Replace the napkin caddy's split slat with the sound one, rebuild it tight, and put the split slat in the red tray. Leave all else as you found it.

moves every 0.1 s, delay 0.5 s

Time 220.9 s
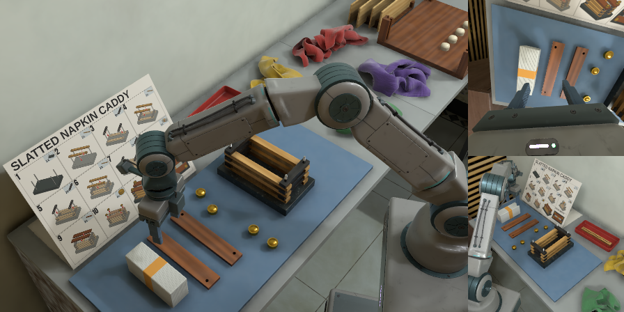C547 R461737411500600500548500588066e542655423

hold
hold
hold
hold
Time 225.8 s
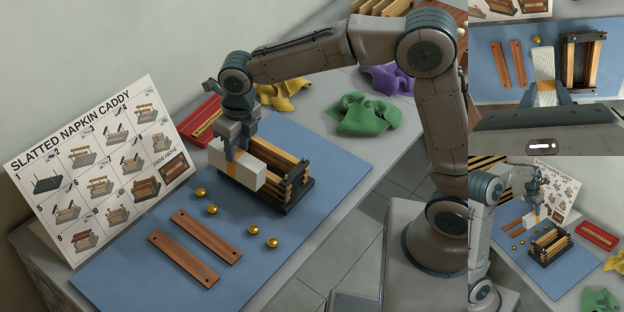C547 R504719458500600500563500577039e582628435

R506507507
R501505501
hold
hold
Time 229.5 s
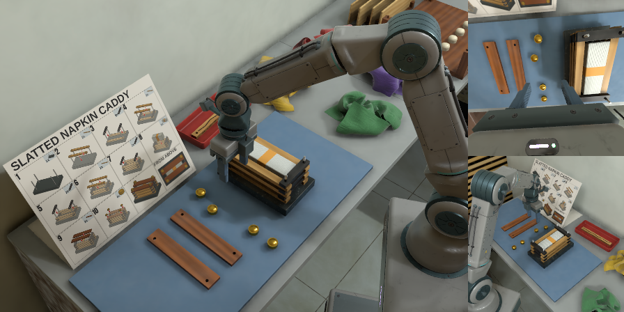C547 R497732450500600500564500577062e571633436

R473535467
R478540474500501500500
R486540484
R493536492
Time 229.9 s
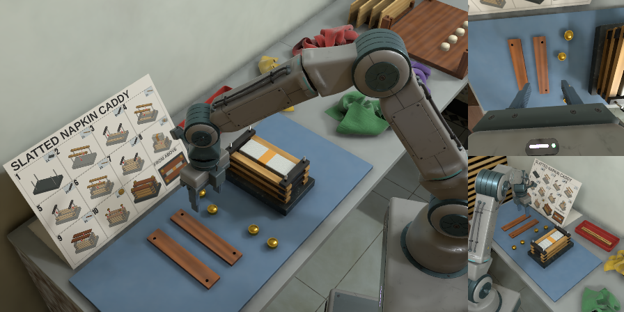C547 R483737434500600500565500576062e561639432

R497525497
R499514499
R501506500
hold
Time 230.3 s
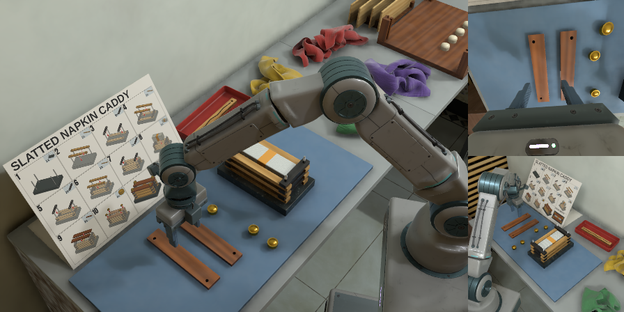C547 R470753420501600501566499576062e545653426

R500500501
hold
hold
hold
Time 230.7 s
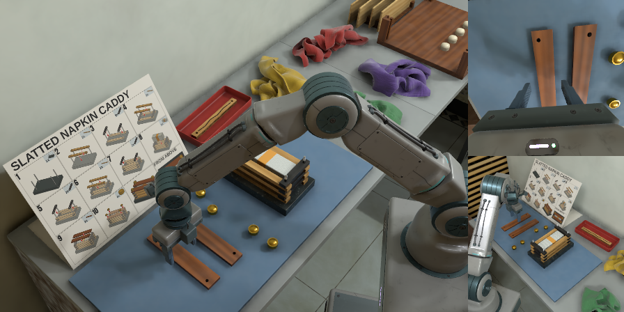C547 R469762418500600500565499576062e542656426

R500506500499500500492
R500513500
R500515500
R500512500
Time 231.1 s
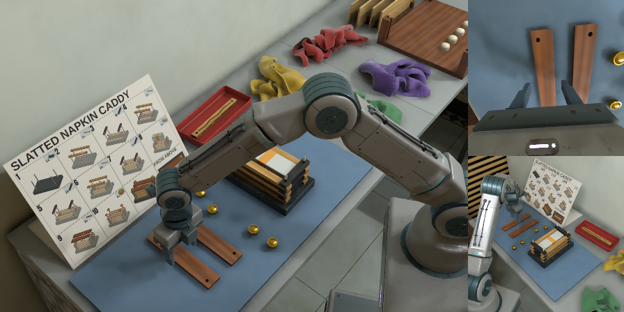C547 R469763418500600500566500576062e542656426

R501507500
hold
hold
hold
R500500500500500500460
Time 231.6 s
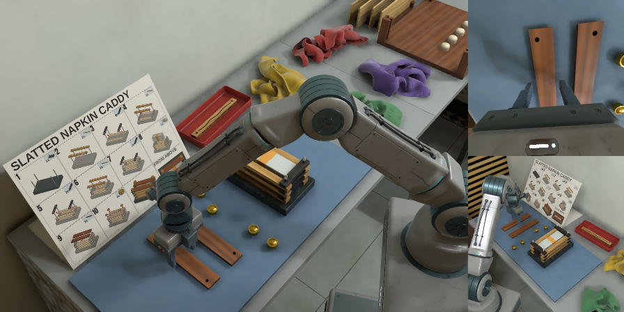C547 R469767418500600500566500576054e541658426

R500500500500500500460
R500500500500500500460
hold
R500493500
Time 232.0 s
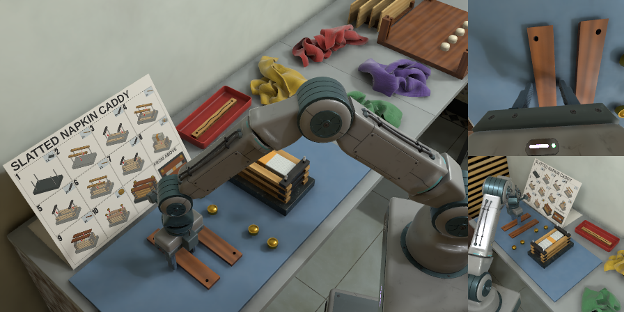C547 R469768418500600500565500576054e540659426

R500482500
R503468504e513484505
R507458509e520478507
R514455517e525473509
R521457524500499500500e529472510
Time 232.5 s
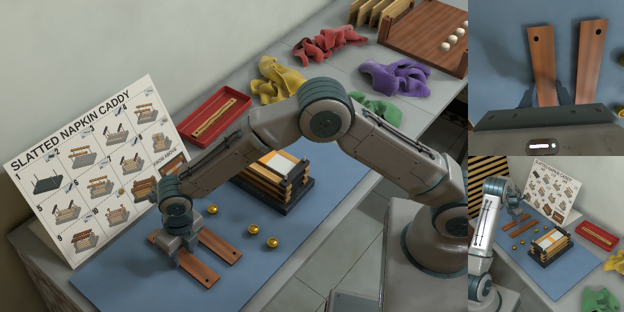C547 R469768418500600500565500576039e540658426

R526464531e532473512
R530471536e532476513
R532477538
R534482540501499499500
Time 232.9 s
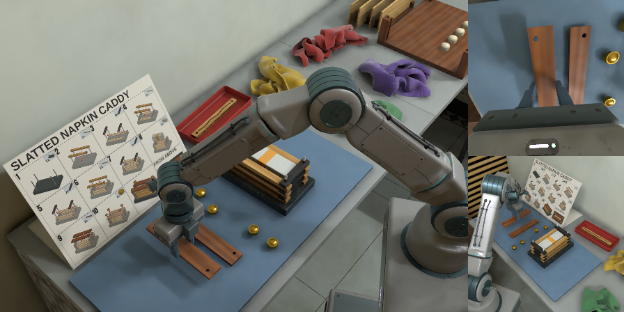C547 R471754421500600500565501576039e548650429

R535487542
R536491543
R536493543500500500500
R536494542
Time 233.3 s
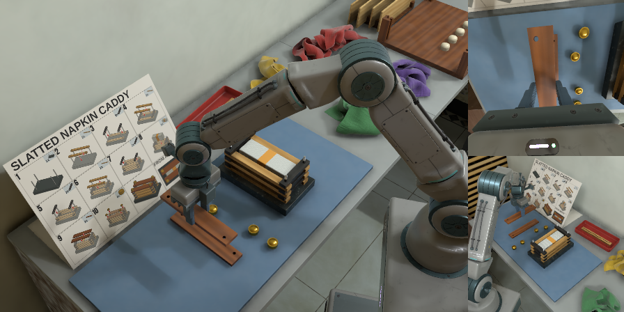C547 R481741432499600500565501576039e559641433

R535496542500499500500
R535499542
R532501539
R527502532
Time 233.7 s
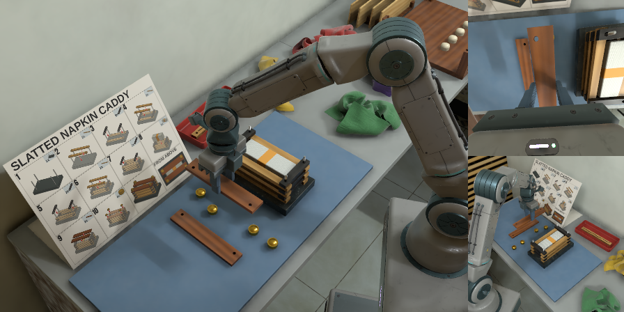C547 R498735452500600500564500577039e574632438

R518504521
R509506511
R503505504
hold
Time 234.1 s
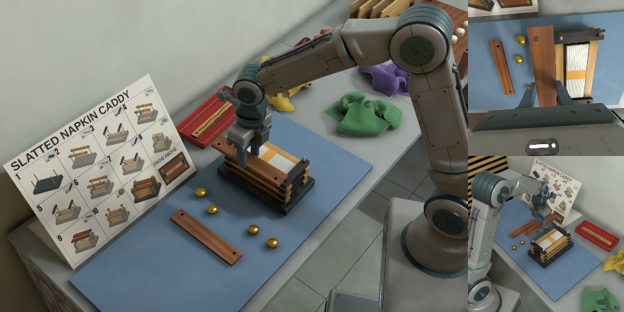C547 R513734469500600499563501577039e583629441

R500501499
hold
R500501500
hold
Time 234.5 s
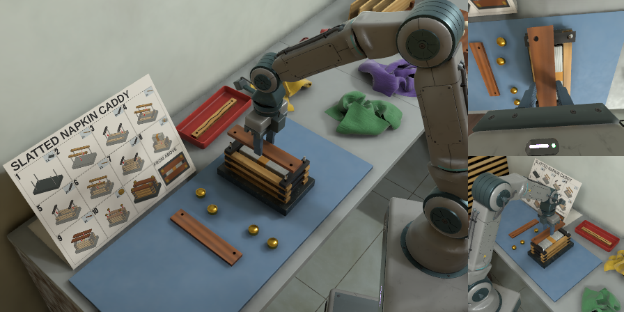C547 R520735477500600499563501577039e585629443

R500500500
hold
hold
R495500493
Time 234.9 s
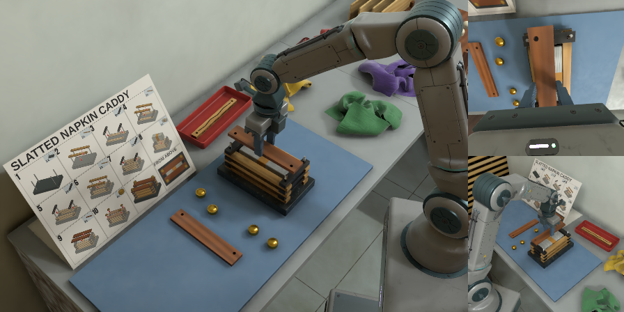C547 R520736477500600500564500577039e585629443

R490501488
R492503490501499500500
R497503496
R500503499500500500500
R500503500
R499503500
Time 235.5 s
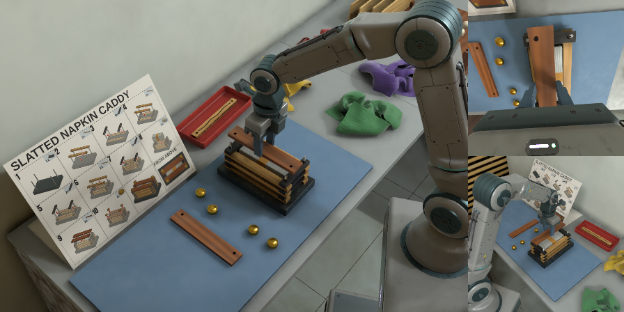C547 R519736476500600499564501577039e584629443

R500503500
R500502500
hold
hold
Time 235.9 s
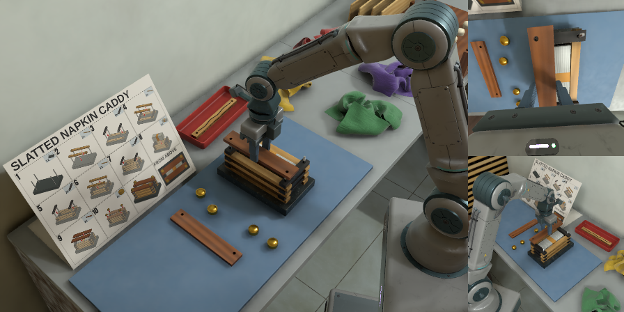C547 R517738473500600500563500578039e582630442

R500505500
R500510500
R500512500
R500509500
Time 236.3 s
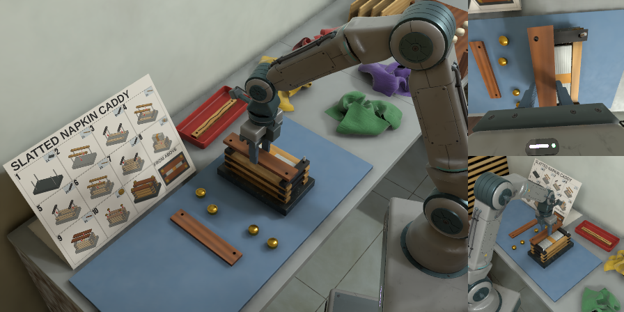C547 R517739473500600500563500578039e582630443

R500505500
hold
R500500500
hold
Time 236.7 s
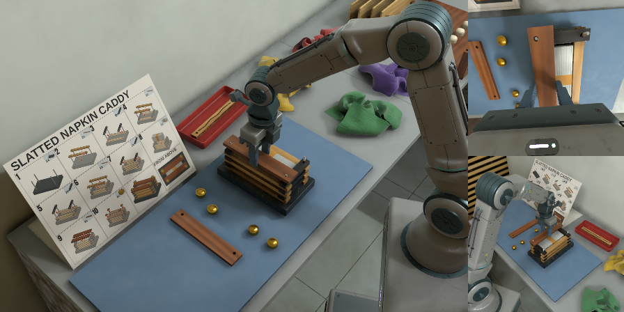C547 R517742473500600500563500578039e581631443

R500500500500500500515
hold
hold
hold
R500498500
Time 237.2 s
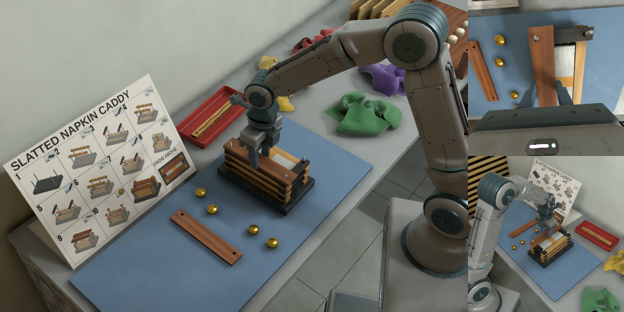C547 R517744473500600500563500578039e580632444

R500488500
R499478498
R492473490
R483476480
R473486469
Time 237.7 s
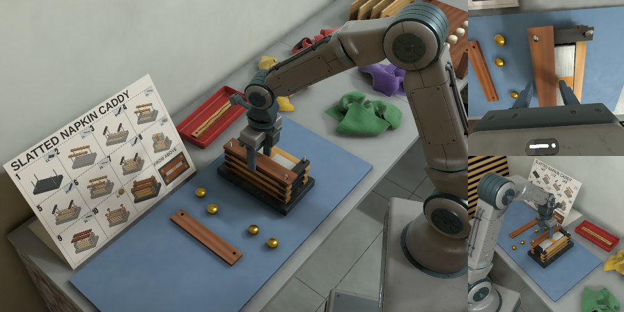C547 R517744473500600500563500578054e580632444

R469497463500501500500e485505495
R467504460
R467507461
R467512461500501500500
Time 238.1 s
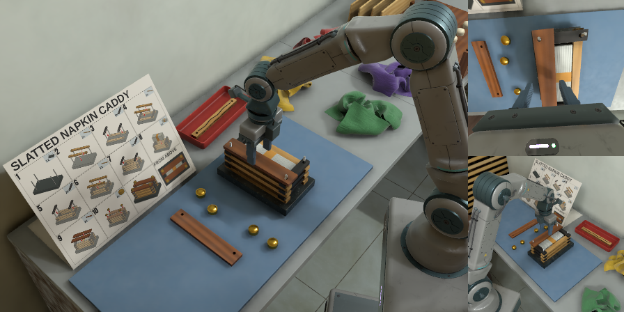C547 R516736471500600500563500577054e582630441

R468517462
R471524465
R475530469
R480537476499501501500
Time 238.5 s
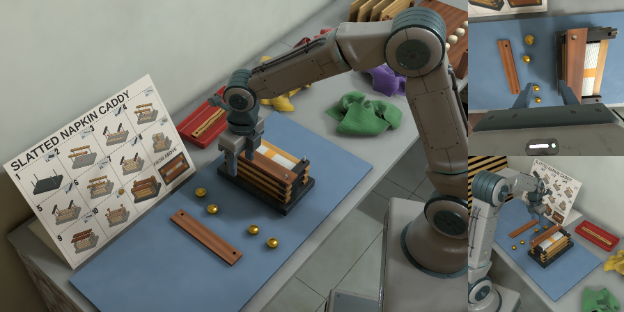C547 R503733457500600500564500577054e577631438

R485541482
R492538490
R496531496
R499520499
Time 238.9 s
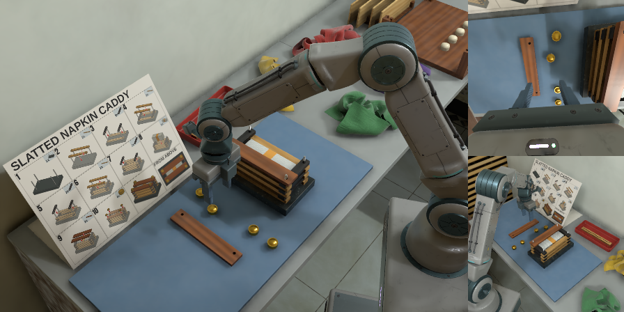C547 R490740441501600501565499576054e565637435

R500512500
hold
R501502500
hold
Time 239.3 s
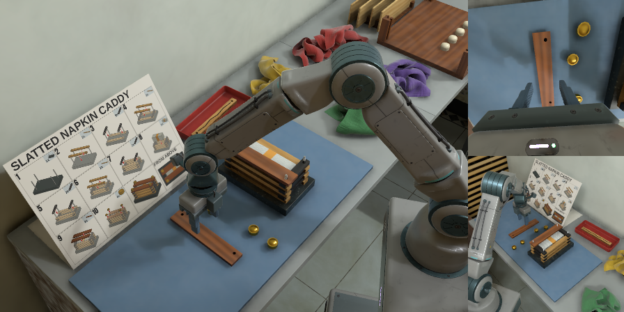C547 R483756434500600500565500576054e553646434

R500500500
hold
hold
R500507500
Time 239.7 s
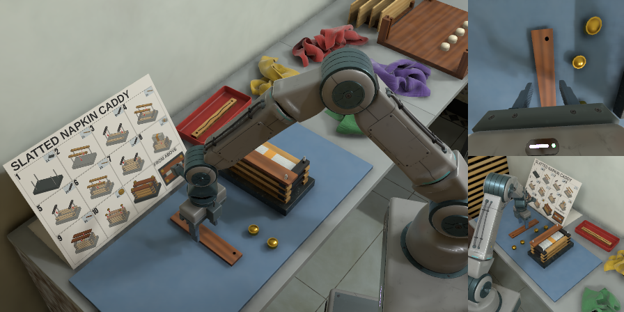C547 R483762433500600500565500576054e551648434

R500513500500501500500
R500515501
R500511501
R500507500
hold
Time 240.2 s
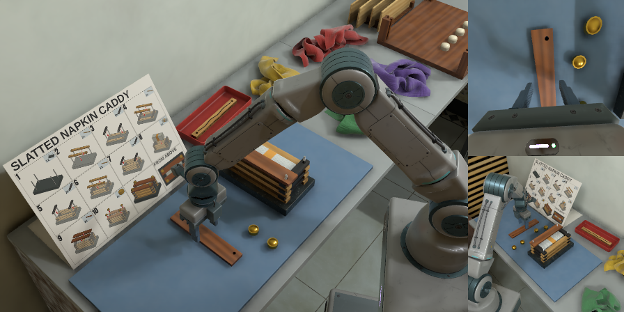C547 R483763433500600500565500576054e551648434

hold
hold
R500499500500500500460
R500500500500500500460
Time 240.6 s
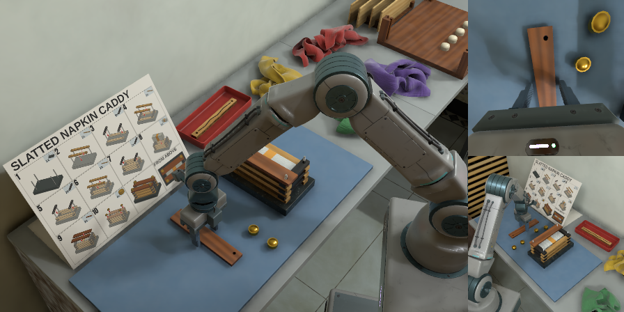C547 R483768433500600500566500575054e548651434

R500500500500500500460
R501500500500500500490
R501493500500500500490e503497503
R500482500500500500490e508492503
R502469504
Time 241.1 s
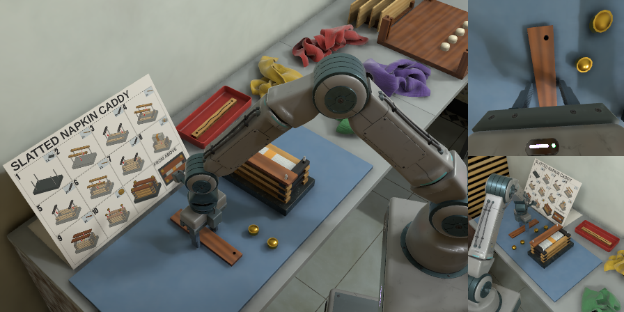C547 R483768433500600500566500575041e548651434

R506458507500499500500
R512454514
R518456522500499499500
R524462529
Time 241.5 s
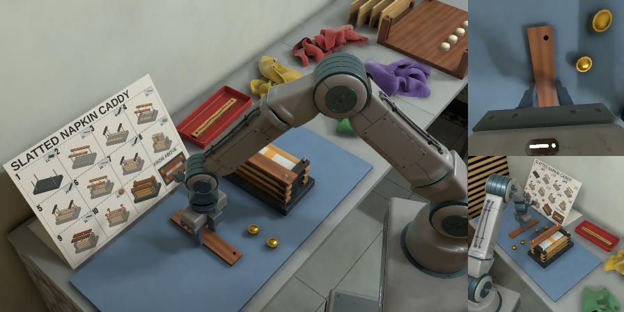C547 R483768433500600500566500575039e548651435

R528469535
R532476538500499500500
R534482540
R534487541
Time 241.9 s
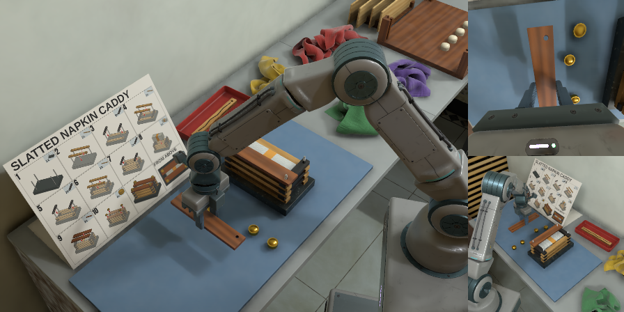C547 R485752436499600500565500576039e557643435

R534492543
R535495543
R535497542501499500500
R532499538
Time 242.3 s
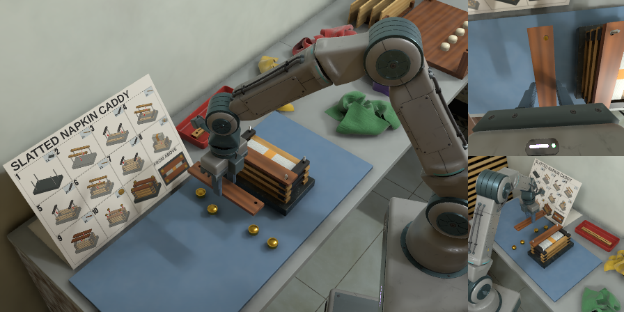C547 R497738450500600500564500577039e571634438

R526502532
R518504522
R509506511
R503505503
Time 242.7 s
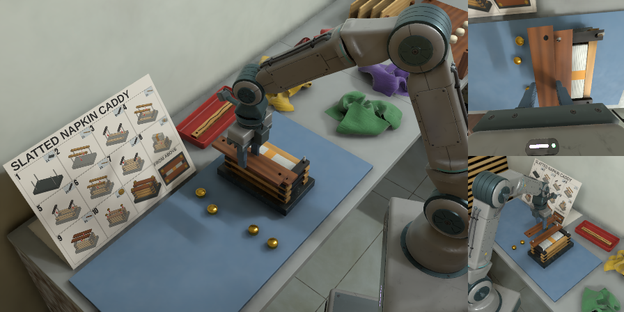C547 R514734470500600500564500577039e584629441

R500503500
R500501500
hold
R500501500
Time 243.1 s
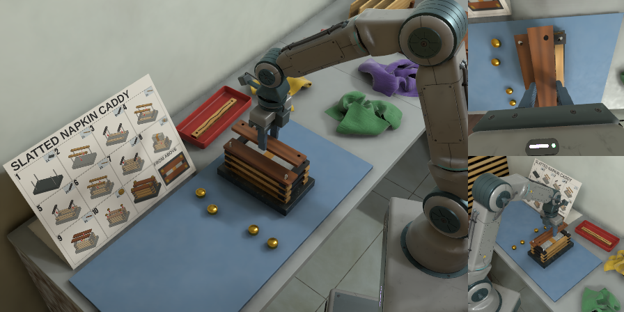C547 R524735481500600500563500577039e587629444

hold
hold
hold
R506500506
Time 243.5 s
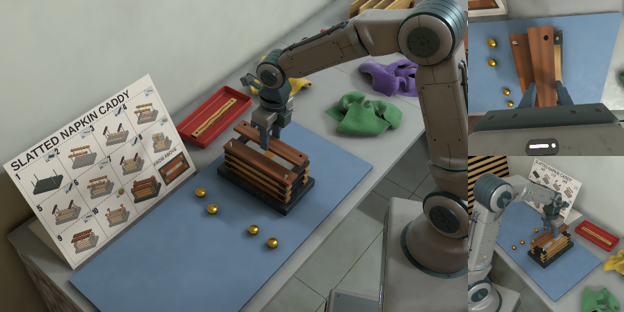C547 R524736482500600500563500577039e586629444

R511501512
R509502511
R504503505
R501503501
R500503500
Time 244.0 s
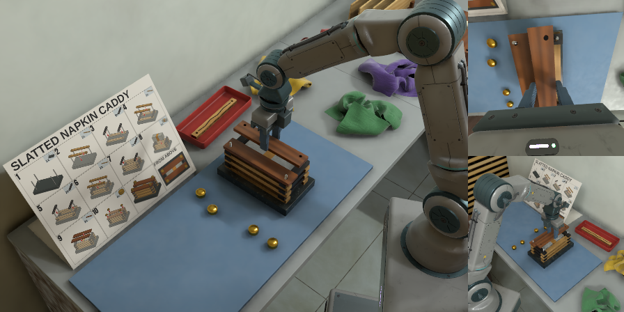C547 R524737482500600500563500577039e586629444

R500503500
R500504500
hold
hold
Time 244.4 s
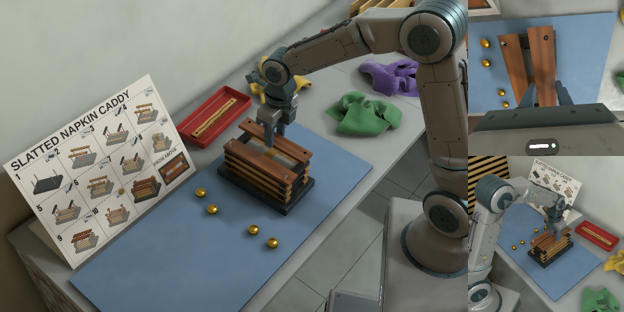C547 R527738485500600500563500577039e587629445

hold
R500505500
R500510500
R500512500
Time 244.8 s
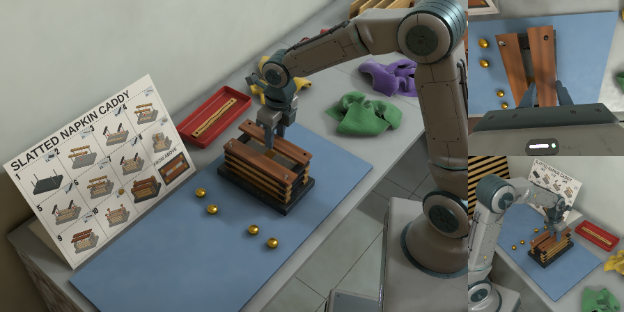C547 R527739485500600500563500577039e586629446

R500509500
R500505500
hold
hold
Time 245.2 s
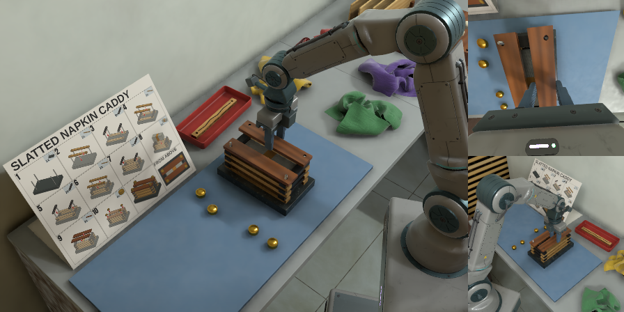C547 R527741485500600500563500577039e586630447

R500500500500500500511
hold
hold
hold
